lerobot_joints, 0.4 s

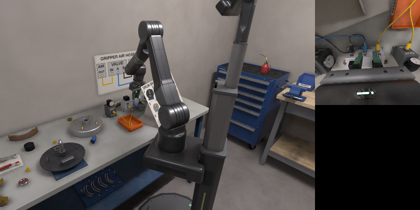R joints 39 40 88 5 41 162, 440 -371 980, 18 -7 -98, 41 91 1, 30. Torso joints 527. Base. Camera -117 801 1568, 28 -85 -45, -94 -33 4
{"j1.pos": 38.5, "j2.pos": 40.1, "j3.pos": 88.4, "j4.pos": 4.9, "j5.pos": 41.0, "j6.pos": 162.4, "grip.pos": 27, "t1.pos": 526.7, "forward.pos": 0.0, "left.pos": 0.0, "turn_left.pos": 0.0}

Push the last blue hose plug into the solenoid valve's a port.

{"j1.pos": 30.9, "j2.pos": 26.7, "j3.pos": 99.1, "j4.pos": -1.7, "j5.pos": 32.5, "j6.pos": 159.4, "grip.pos": 27, "t1.pos": 526.6, "forward.pos": -0.1, "left.pos": 0.0, "turn_left.pos": 0.0}
